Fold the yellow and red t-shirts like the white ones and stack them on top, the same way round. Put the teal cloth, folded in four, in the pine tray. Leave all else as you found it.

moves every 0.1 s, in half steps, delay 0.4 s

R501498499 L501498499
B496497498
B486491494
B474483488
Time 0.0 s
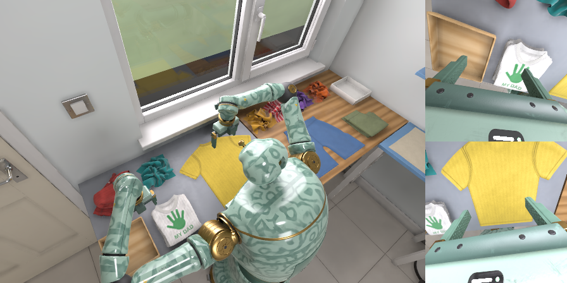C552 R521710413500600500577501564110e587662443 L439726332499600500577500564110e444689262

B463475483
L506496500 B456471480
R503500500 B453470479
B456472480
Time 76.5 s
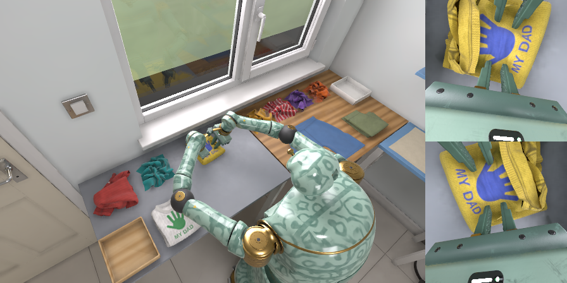C552 R513760441466594497446483582020e602713427 L497759427513594532563517424020e480711337

R508498488500500500511 L508498488499500499510
R507498490 L508498488
R507496490499500499510 L508500488500500500511
R509496490 L508498488
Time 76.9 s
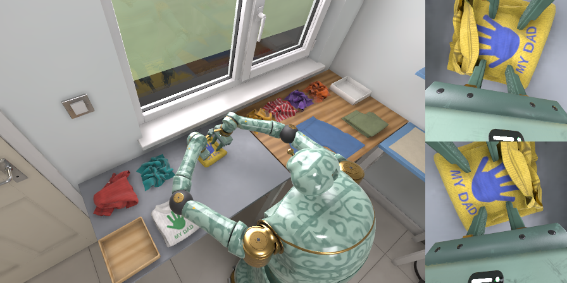C552 R515760439467594497446483582039e604713428 L498759425512594532563518424040e479710336

R509496490500500500510 L508498488500500500510
R509498490 L508498488
R508498491500500500510 L507500490500502500510
R507498490 L507498490
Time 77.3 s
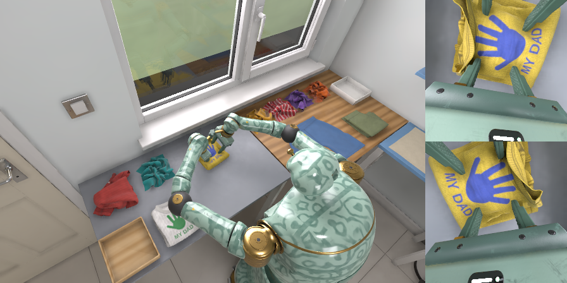C552 R516759437467594497446484582060e606714429 L500758423513594532563517424060e478710334

R507498490500500500510 L508498488500500500511
R508496488 L508498488
R509496490500500500510 L508500488500500500510
R509498490 L508498488
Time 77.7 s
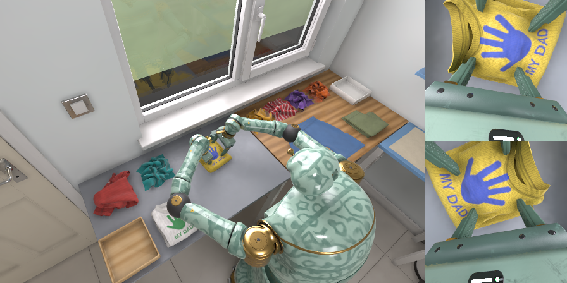C552 R518759435467594497446484582080e608714430 L501758421513594532563517424079e477710333

R508498491500500500510 L508498488500500500511
R507496490 L507498490
R507496490 L507500490
R507498493 L504500493
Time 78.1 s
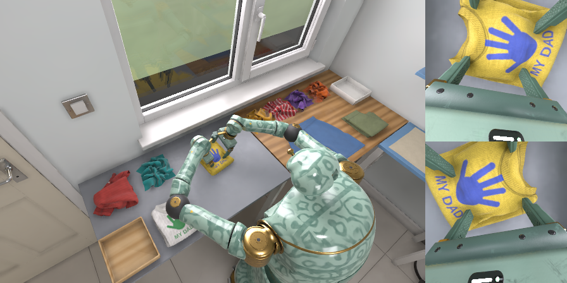C552 R520758433467594497446484582099e610714431 L503757419513594532563517424100e476710331

hold
L501500499
hold
hold
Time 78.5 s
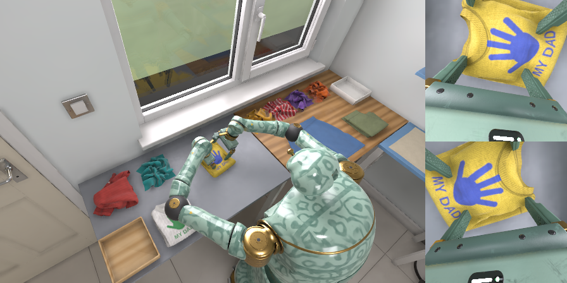C552 R521758431467594497446484582109e611715432 L504757417513594532563517424110e476710330

R500492500 L501494499
R500484500499498499500 L501488499499502499500
R500476500 L500480500
R501472499499498499492 L500476500496502499490
R503466500496498496500 L499470499493502499492
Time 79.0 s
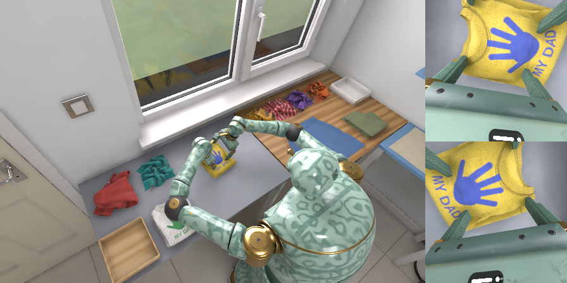C552 R522758431467594497446484582109e611715432 L504757416513594531563517424110e475710330

R506464500495498493475 L497468497490502499478
R507464501494496489500 L494466495489502498500
R510466501494496486485 L491466495487502499467
R513468504494498486500 L488468495486502501500
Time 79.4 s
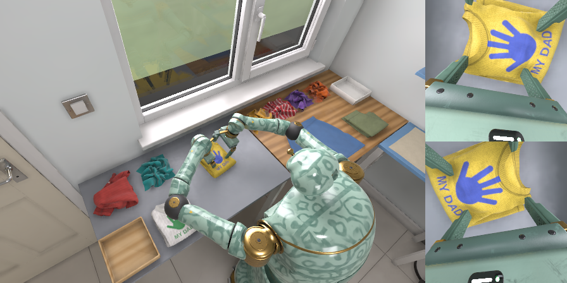C552 R522753431468595495444486582101e611712432 L504753416515595529562514423100e476708330

R513472504495498487492 L487472494486502501491
R511478502497496489500 L490476493489502501500
R509482502498498493500 L491482495492502500500
R506488503498500496500 L497488497
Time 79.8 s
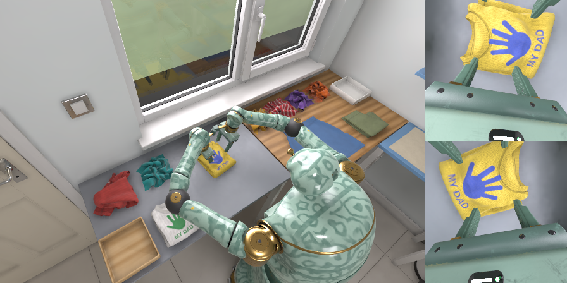C552 R523746432476597490442494581068e608705431 L503746415516597521561507421069e477702333

R503496500
L501498499
hold
hold
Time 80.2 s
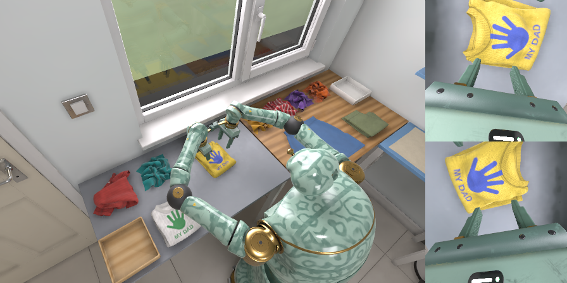C552 R525742433483598488441499580060e606700430 L500742414516598513560501420060e478698336

hold
R494508500501500499503 L502510504500500500503
R486520501503500497507 L500522508499500501507
R479532502503500497500 L501534511496500502500
R478538504503500497505 L501538514496500504505
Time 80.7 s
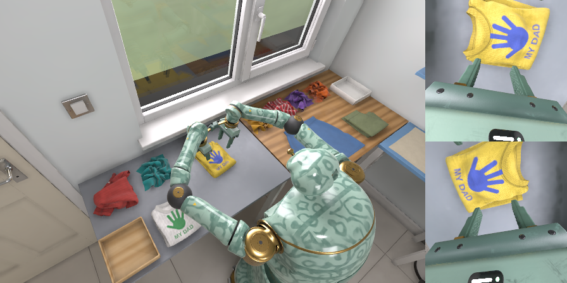C552 R525742433483598487441500580060e605699430 L500742414516598513560501420060e479697336

R483542504504500496500 L502540513496500504500
R487544502504500496500 L502540507496500504500
R492542500 L500536503
R499538499 L501532501
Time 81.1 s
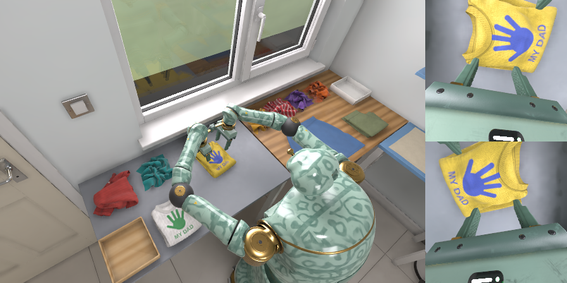C552 R522747433485598489440500580072e602700428 L500747416515598511560499420072e480700338

R501530499 L503526500
R501522499 L501518499501500501500
R499512499
L501502499
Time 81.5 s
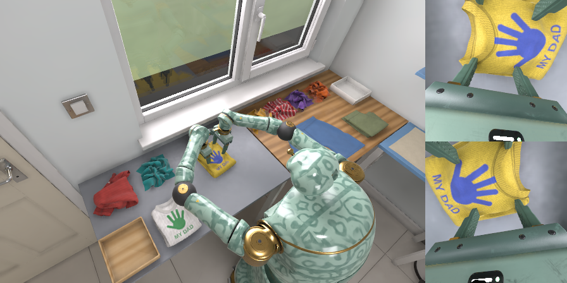C552 R520756434488599491441500580072e597704424 L500755418513599508559499420072e482704341

hold
hold
R501500499
R501502499 L501502499
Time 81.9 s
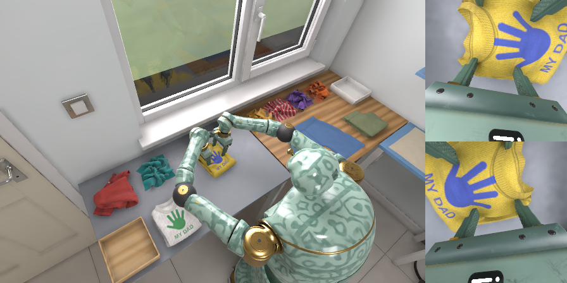C552 R519760434488599491440500580072e597707424 L501759418513599509560500420072e482706341

R501504499 L501504499
R500504500 L500504500
R500504500 L500504500
R500504497
R500504497 L501504499
L501504499
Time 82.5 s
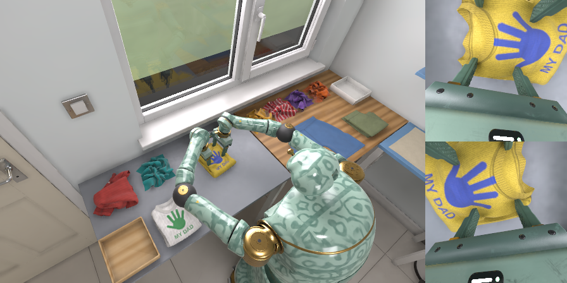C552 R520760434487599491440500580072e597707424 L501759418513599509560500420072e482706341

R500504500 L500506500
R500506500
R500506497500500500493 L501506499500500500493
hold
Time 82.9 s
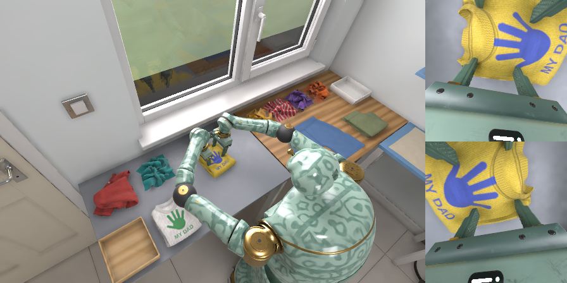C552 R519761434487599491440500580072e597708424 L501760418513599509560500420072e482707341

hold
R500506500 L500506500
R500506500500500500495 L500506500500500500495
R500506500
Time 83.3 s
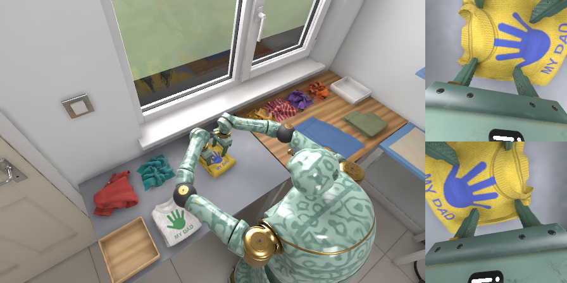C552 R519761434487599491441500580071e597708424 L501760418513599509560500420071e482707341

R500506500500500500494 L500508500500500500494
R500508500
R500508500500500500494 L500506500500500500494
hold
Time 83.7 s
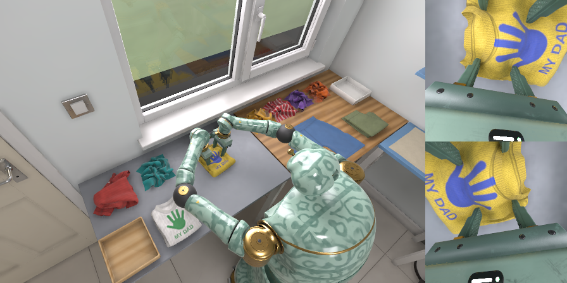C552 R519762433487599491441500580061e597708424 L501760418513599509559500420061e482707341

R499506501501500499494 L500508500500500500495
hold
R500508500500498500494 L499508499499500501493
hold
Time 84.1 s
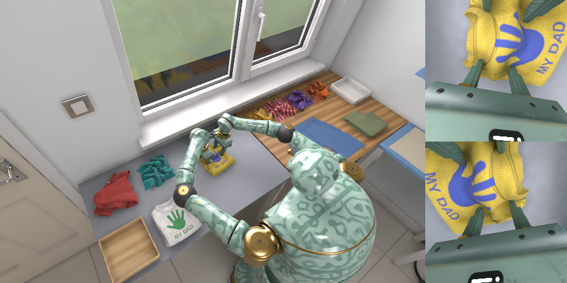C552 R519762433487599491441500580051e597708424 L501760418513599509559500420051e482707341

R501508501500500500493 L500508500500500500494
hold
R499508501501500499493 L500508500500500500493
hold
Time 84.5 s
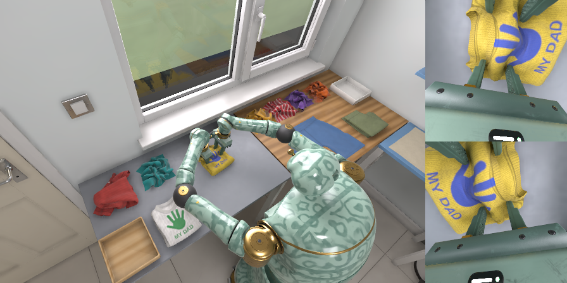C552 R519762433487599491440499580041e597708424 L501760418513599509559500419041e482707341

R500508500500500500493 L497508500499498501493
hold
R501508501499500499492 L500508500499500499493
hold
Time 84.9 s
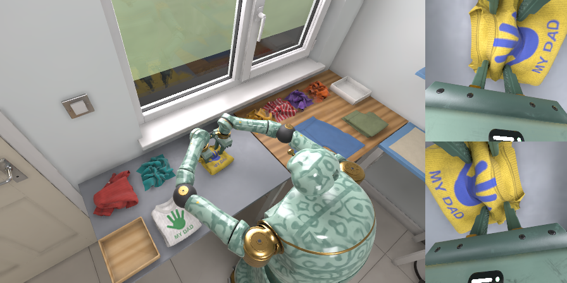C552 R519762433487599491440499580031e597708424 L501760418513599510559500419031e482707341

R499508501501500499490 L499510499500500500490
R500508500501500499490 L499508499499500501490
R500508500500500500491 L499508499499500501491
L499510501500500500491
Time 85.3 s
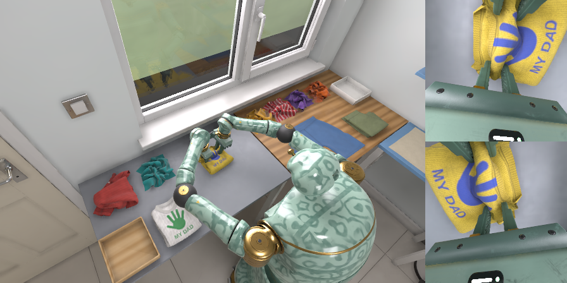C552 R519761433487599491440500580022e597708424 L501760418513599509559500420022e482707341

R501508501500500500492 L499508499500500500492
R500508500501500499492 L499508499499500501492
R500508500500500497492 L499508499499500501493
hold
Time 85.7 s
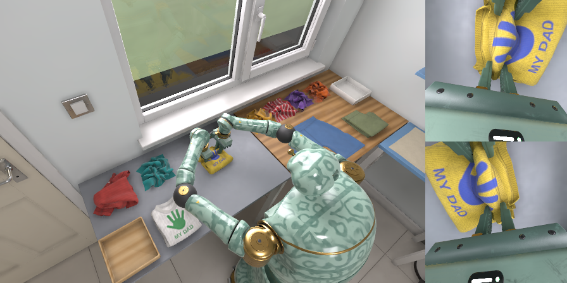C552 R519761433487599491440499580016e597708424 L501760418513599509559500419015e482707341

R500508500500500500500
hold
L499510499
hold
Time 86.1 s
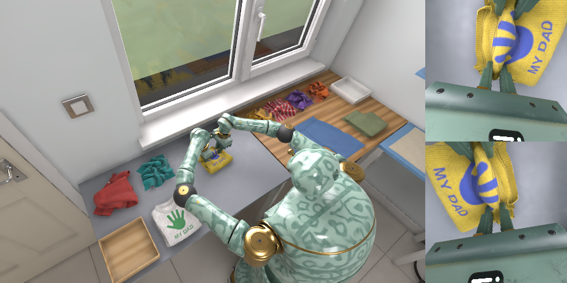C552 R519761433487599491440500580014e597708424 L501760418513599509559500419015e482707341

hold
R501500501 L499502499
R501492501 L499492499
R503482500 L499482499
R504472498 L499472499500498500500
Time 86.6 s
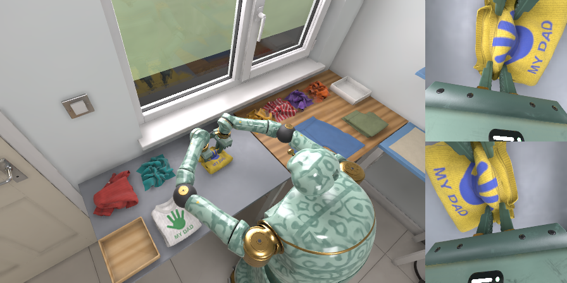C552 R519761433487599491440499580014e597708424 L501760418513599510559500419015e482707341

R506464497 L501464499
R506460497499502499500 L501460499
R507456495 L500456497
R507452493 L501452496497498500500
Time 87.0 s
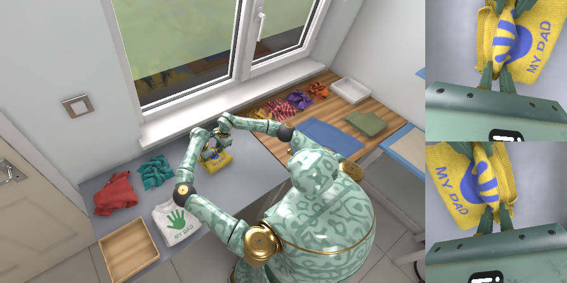C552 R519759433487599491440500580014e597707424 L501758418513599509559500419015e482706341

R509448490 L504448493
R511442488 L505444491
R512438484 L508440485500500500500
R513436480 L512436481
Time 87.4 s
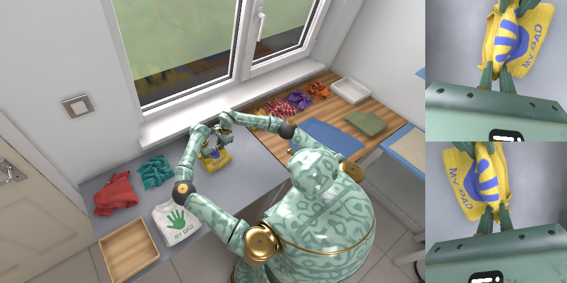C552 R520751433488599490441500581014e598702425 L501750418513599509560500420015e482702341

R517442478 L516442477
R520450475 L519450474
R521462473 L521462471
R523472472501500499500 L521472468
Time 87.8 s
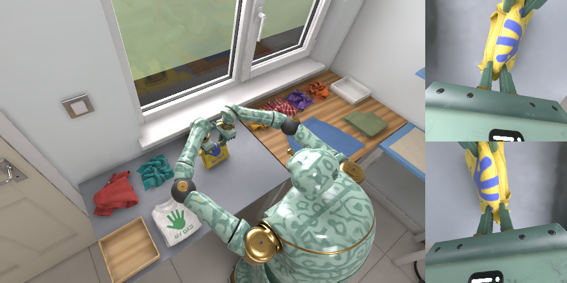C552 R522740431488599491441500581014e600696427 L502739416512599509560500420015e482695341

R525482466 L522482466499502499500
R528484463500502500500 L525484463
R529484462 L528486460
R532486459499502499500 L529486456500502500500
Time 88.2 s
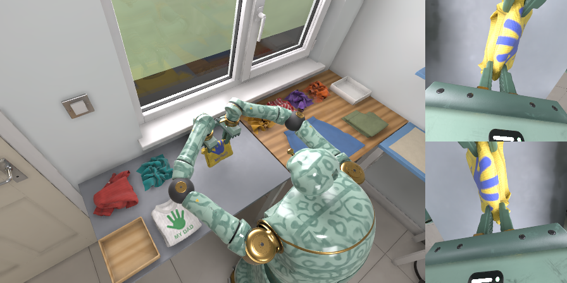C552 R526729426487599491441500581014e604690428 L506728411512599509560500420015e480688337

R530488455 L530488455
R530490455 L530490455
R533492455500502500500 L532492456499502499500
R533494455 L532494456
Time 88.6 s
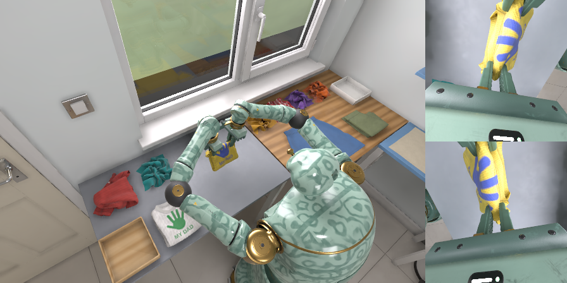C552 R531726419487599491442500581014e608689431 L511725404513599509559500420015e478685333

R531494457 L531494457
R529496459 L528496458
R526498462 L526496462497502500500
R524498465501502499500 L525498466
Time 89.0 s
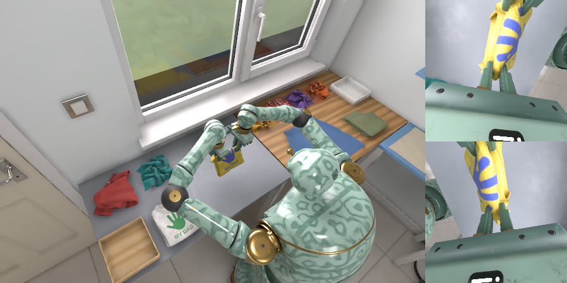C552 R538724409487599491443500582014e612689433 L517723395513599509558500419015e476683328

R521498471 L521498471
R517498478e499510501 L516500477
R509498487e499510501 L509500487
hold
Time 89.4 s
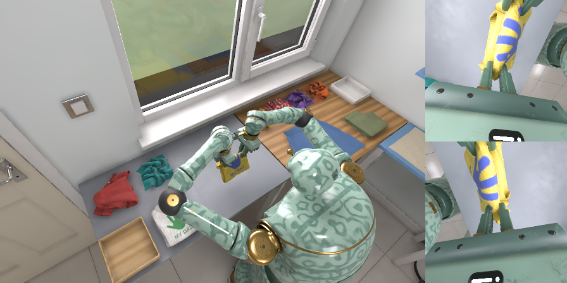C552 R544723401487599491443500582014e614690434 L523722387513599509558500418015e475681324

R501498499 L500498497
hold
hold
hold
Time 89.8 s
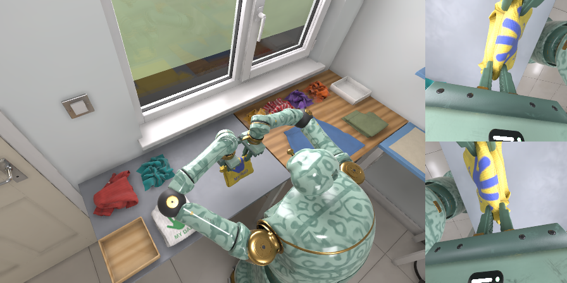C552 R547723396487599491444500583014e614692434 L527722382513599508557499418015e474680323

hold
L501498499
hold
hold
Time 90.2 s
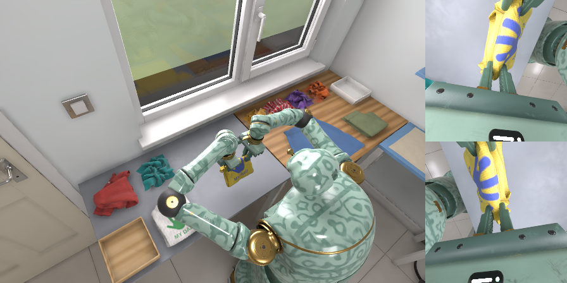C552 R547723396488599491443500582014e614691434 L527722382513599508557499418015e474680322

hold
hold
hold
hold
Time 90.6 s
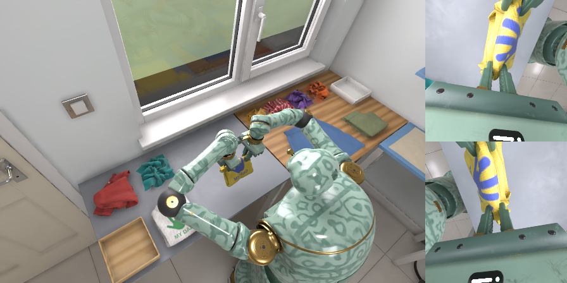C552 R547723396488599491443500583014e614691434 L527722382513599508557499418015e474680323

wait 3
B500504500
B500513500
B500524500
B500534500
B500542499
B500549499
B500556499
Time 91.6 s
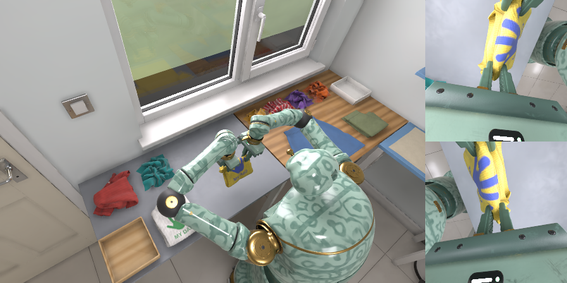C552 R546723395487599491444500583014e612691433 L526722381513599508557499418015e473680321

B500562499
B500565499
B500566499
B500566499
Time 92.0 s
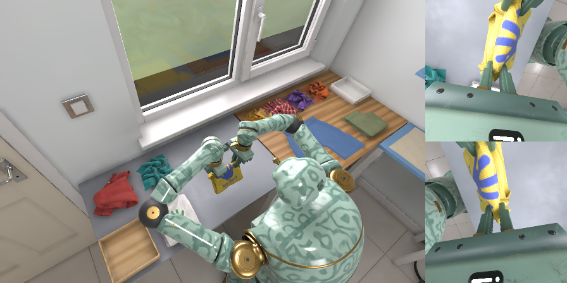C552 R532723386488599491444500583014e598691423 L512722372513599508557499418015e459680312

B500564500
B500560500
B500555499
B500548499
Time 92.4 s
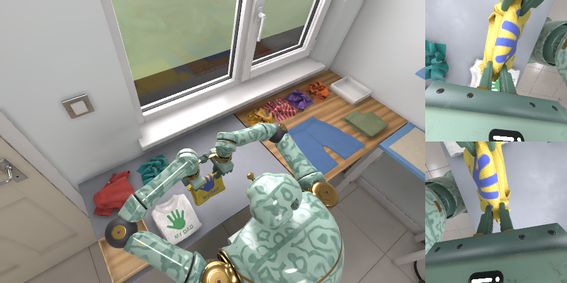C552 R510723371488599492444500583014e577691408 L490722357513599508557499418015e437680298

B500539500
B500529500
B500519500
B500509500
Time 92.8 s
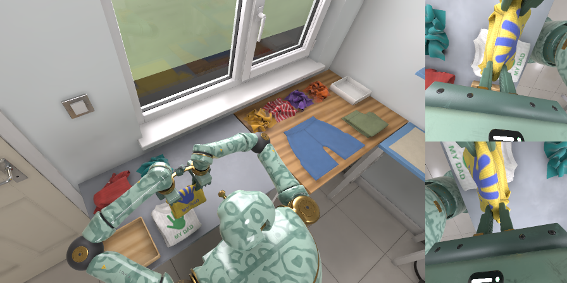C552 R489723357488599492444500583014e556691394 L469722343513599508557499418015e416680284

hold
hold
hold
hold
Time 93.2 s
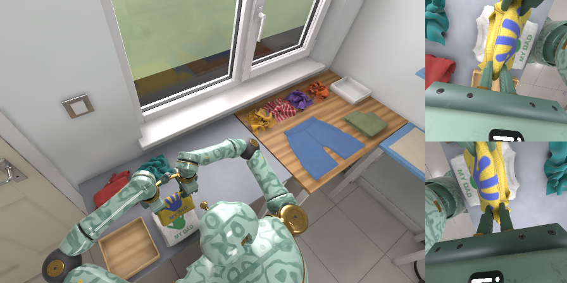C552 R478723350488599492444500583014e545691387 L458722336513599508557499418015e405680277

R503500494 L503500494
R507500490 L505500488
R509502484 L508502483
R509504481 L509502481
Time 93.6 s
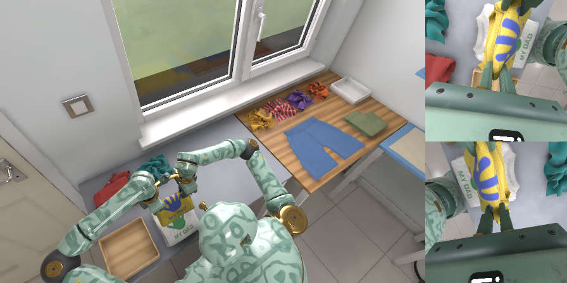C552 R478723350488599492444500583014e545691387 L458722336513599508557499418015e405680276

R510506480 L510506480
R512506478 L510506477
R513508477 L512510475
R513512477 L512512475
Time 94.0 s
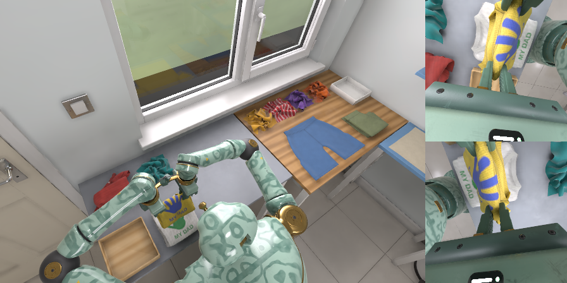C552 R479723348487599492444500583014e545692387 L459722334513599508557499418015e404680276

R513516477500498500500 L512516475500500500500
R513518477 L512516475
R513518477 L513518477
R513520480 L512522478500500500500
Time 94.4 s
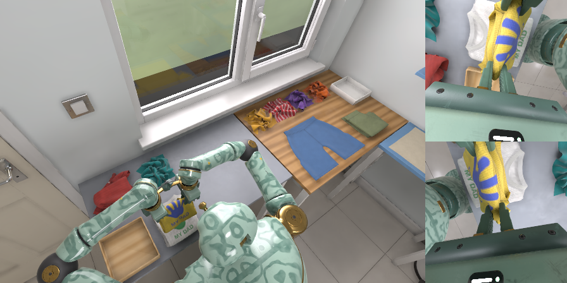C552 R481725343488599492444500583014e544693387 L461724330513599508557500418015e404680274

R512526484 L510526480
R511530485 L509528484
R505530494 L504530493
R497528506 L497528503
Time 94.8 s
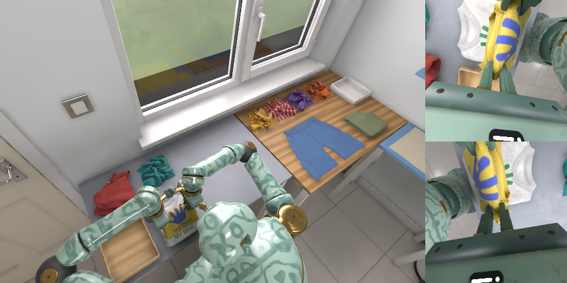C552 R484729339487599491443500582014e544697387 L463727325513599509557500418015e403682272

R491526516 L491528513
R487524520 L487526520
R487524520 L487524520
R488524519 L487524518
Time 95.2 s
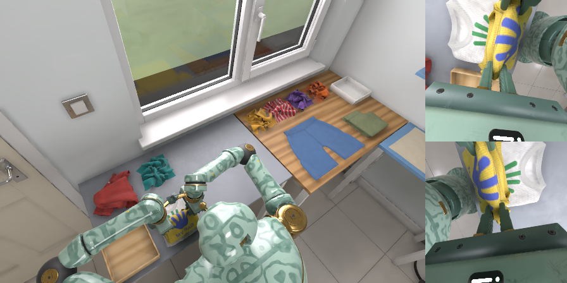C552 R486735336488599491443500582014e544701387 L465733322513599509557500418015e402685272

R491524516 L489524515
R494524513 L491524513
R493522510 L493524510
R495522509 L495522506
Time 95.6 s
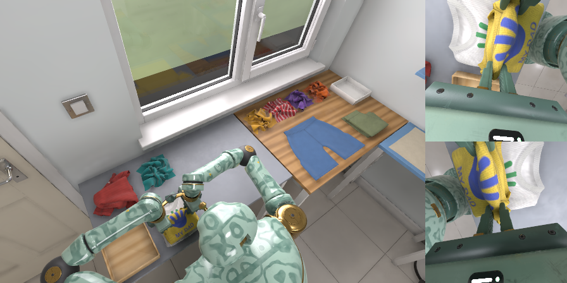C552 R483740340488599491443500582014e545704387 L463739326513599508557499418015e401690273

R497520506 L496520504
R497518503 L497518503
R499514501 L499516501
R499514501 L499512501
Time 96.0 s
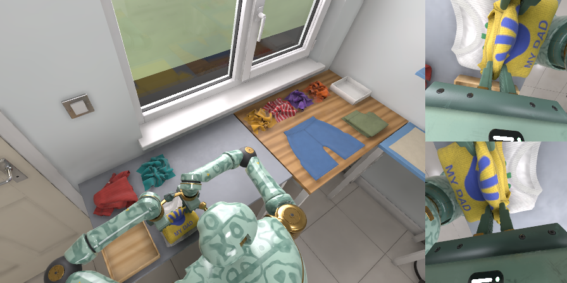C552 R481745343488599491443500582014e546707387 L461745329513599508557500418015e401694274

L499508501
hold
hold
hold
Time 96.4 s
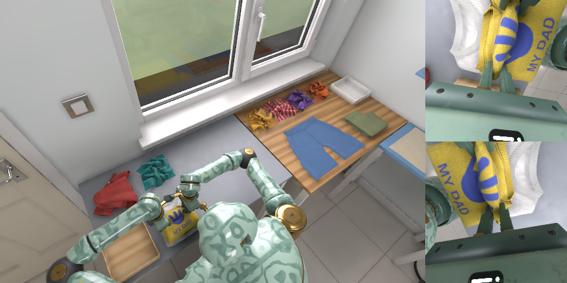C552 R480749344488599491443500582014e546709387 L460748330513599509557500418015e401696274

hold
R501496501501502501500 L499496499503500503500
R503486500504502504500 L498486496504500504500
R504478498509502505500 L501480496509500505500
R504474496512502508500 L503474494512498508500
R503476497516504509500 L501476496515498511500
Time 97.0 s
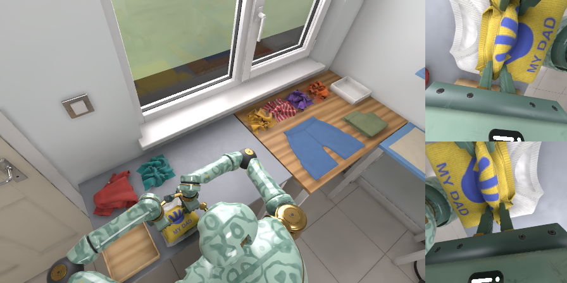C552 R480750344487599491443500582014e546710387 L460749330513599509557500418015e401697274

R501478499517504510500 L501478499516496512500
R501484499516504509500 L501484499515496511500
R501490499512502508500 L500490500513498509500
L500496500
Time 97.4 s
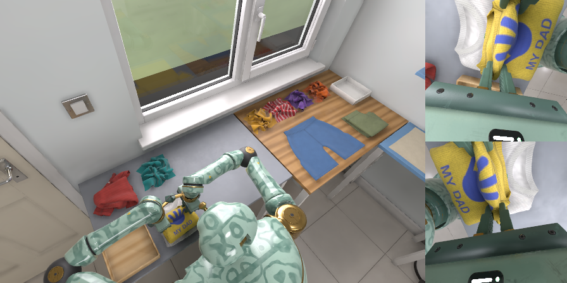C552 R481745343482598498445492583014e546707388 L460744329508598516557508418015e401694273

R500498500503500503500
hold
hold
hold
